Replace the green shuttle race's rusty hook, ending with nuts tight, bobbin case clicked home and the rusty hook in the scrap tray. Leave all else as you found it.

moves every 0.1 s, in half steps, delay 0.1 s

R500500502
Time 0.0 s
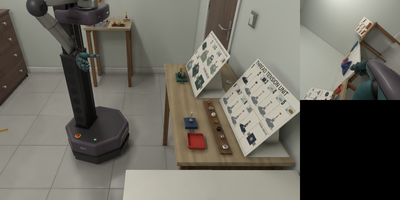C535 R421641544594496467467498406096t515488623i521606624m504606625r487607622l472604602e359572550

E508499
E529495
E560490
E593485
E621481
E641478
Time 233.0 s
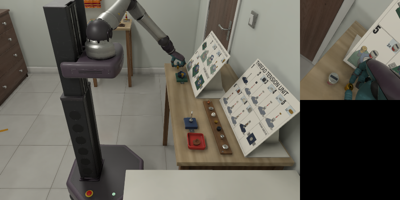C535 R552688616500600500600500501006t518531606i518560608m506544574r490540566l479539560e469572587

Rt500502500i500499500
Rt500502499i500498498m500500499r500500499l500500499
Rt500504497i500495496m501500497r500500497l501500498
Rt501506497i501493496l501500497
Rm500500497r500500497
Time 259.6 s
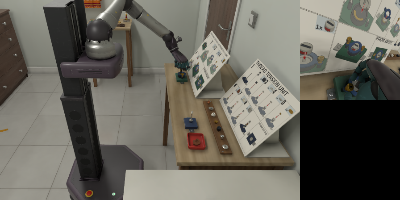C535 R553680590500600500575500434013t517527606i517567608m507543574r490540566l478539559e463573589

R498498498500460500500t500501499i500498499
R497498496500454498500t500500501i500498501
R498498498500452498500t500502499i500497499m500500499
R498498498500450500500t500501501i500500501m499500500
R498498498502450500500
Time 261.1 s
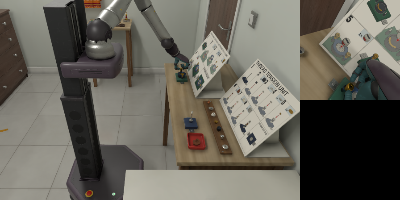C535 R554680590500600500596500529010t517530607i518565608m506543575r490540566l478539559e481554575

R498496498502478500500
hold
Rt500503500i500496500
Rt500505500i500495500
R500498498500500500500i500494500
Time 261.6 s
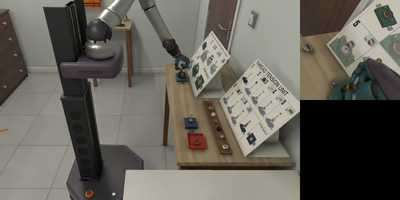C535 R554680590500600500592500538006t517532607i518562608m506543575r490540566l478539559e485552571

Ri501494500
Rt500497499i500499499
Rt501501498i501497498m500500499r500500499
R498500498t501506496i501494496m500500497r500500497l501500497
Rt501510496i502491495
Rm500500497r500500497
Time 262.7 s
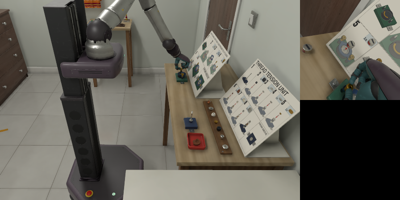C535 R554679590500600500592500538003t518533606i518559608m507543568r490540560l479540554e485552571

Rm500500497r500501497l500501498
R498500498500508500500
R498500498500526500500m500500497l500501498
R496500499500546500500
R495500497500558500500m500501498r500501499l500501499
R495500497500564500500
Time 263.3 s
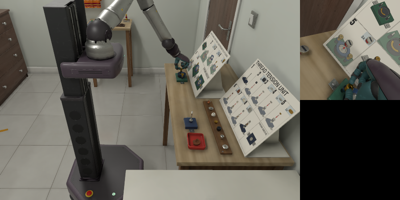C535 R554679590500600500597500524003t517533606i518559608m507544564r490541557l478541551e478555577

R495500497500566500500
R495500497500566500500m500501500r499502499
R495500497500566500500
R496500499500558500500
R496500499500540498500
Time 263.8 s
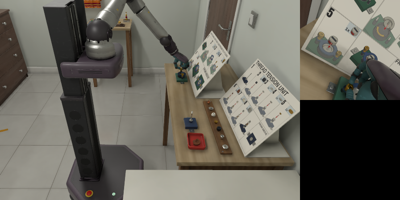C535 R554679590500600501598500479004t516533606i518559608m507545563r490543556l478542551e465564586

hold
hold
hold
hold
R496500499500522500500e497514505
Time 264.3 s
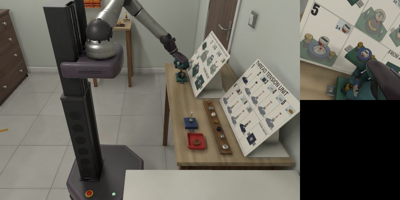C535 R554679590501600500594500467004t515533606i518559608m507545563r490543556l478542551e462567588

R496500499500544502500
R496500499500560502500
R496500499500562500500
R496500499500546500500t505509496
hold
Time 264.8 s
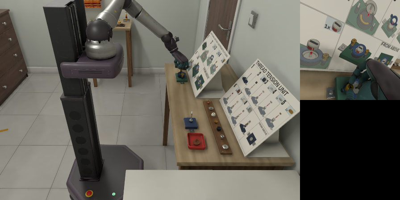C535 R554679590500600500580500440004t515533606i519559608m507545563r490543556l478542551e462573589

R496500499500512500500
hold
hold
hold
R498498498500500500500
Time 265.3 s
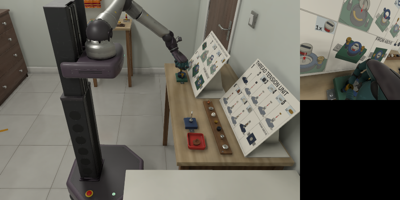C535 R554679590500600500575500434004t516533606i519559608m507545563r490543556l478542551e462574589

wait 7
Rt504506497i501492496
Rt501502499i500498499
Rt500499500i500501500
Rt500496502i500503500
Rt500493502i500507500m500500501
Rt500491501i499510499m500499505r500499502l500500503
R500498498t501495500i499507499m500498507r500498506l501498505
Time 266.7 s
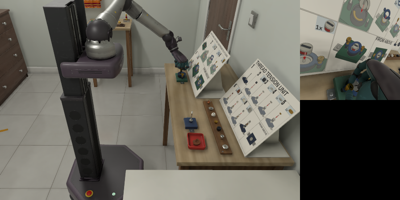C535 R553679590500600500575500434011t516528608i518564609m507545563r490543556l478542551e462574589

Rt501499498i499503499m500498508r500498504l501497505
Rt501501499m500500506r500498506l501498505
Ri500499500m500500504r500499505l500500503
Rl500500502
Rl500500502
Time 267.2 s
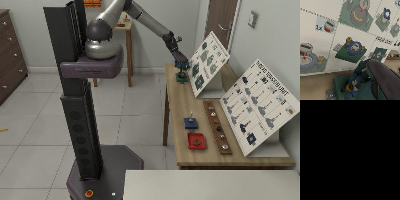C535 R554679590500600500575500434016t517526607i517569608m507543573r490540564l478540558e462574589

Rr500500501
Rm500500501r500500501
hold
R498492498
R496482499t500499500i500501500
R496474503500498500500t500497500i500503500
R496472511500494500500
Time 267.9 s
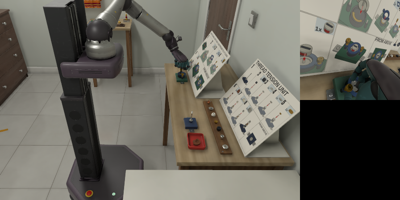C535 R553677590500600500575500434016t517525607i517569608m507543574r490540566l478539560e462572589

R496474523500486500500
R495480538500476500500
R493486552500468500500
R491492563500460500500
R491494573500456500500
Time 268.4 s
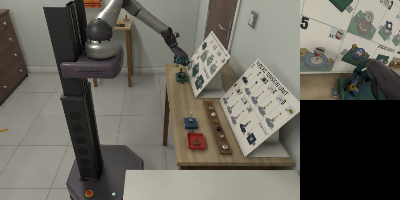C535 R553674598500600500585500448019t517523607i517571608m507543574r490540566l478539560e460569589

R490494577500452500500
R490496579500452500500
R490500579502452500500
R492508577502452500500
R492516575502454500500
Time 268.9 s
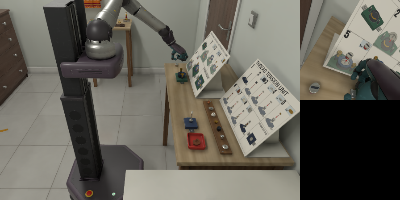C535 R551674613500600500597500475019t517523607i517571608m507543574r490540566l478539560e459568589

R492526567500458498500
R492536556502464498500
R496542542502474500500
R497542525502484500500
R498532513
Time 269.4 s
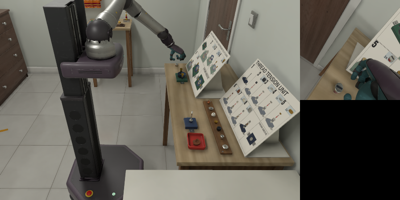C535 R551681625500600500600500502019t517523607i517571608m507543574r490540566l478539560e463573589

R496518503500496500500
hold
R498500498
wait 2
R500506500
R503514504
